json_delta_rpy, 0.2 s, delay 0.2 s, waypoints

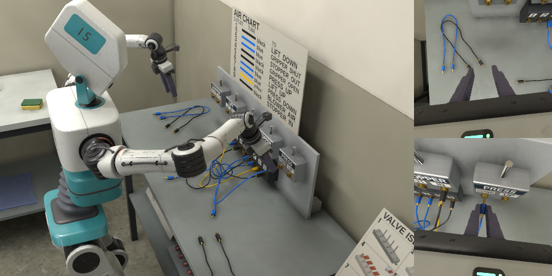R 639 -284 1035, 51 1 -86, 1 -100 -1, 14. L 479 351 1079, 27 4 -96, 14 -99 0, 45. Base. Camera -124 -1472 2010, 34 78 -52, 92 -39 1

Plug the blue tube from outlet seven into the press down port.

{"right": {"position": {"x": 12.6, "y": 0.5, "z": 0.4}, "rotation": {"roll": 0.0, "pitch": -0.1, "yaw": 0.0}, "grip": 0.00}, "left": {"position": {"x": 0.2, "y": 0.0, "z": 0.0}, "rotation": {"roll": 0.1, "pitch": -0.3, "yaw": 0.1}}, "base": {"forward": -0.3, "left": 0.0, "turn_left": 0.0}}
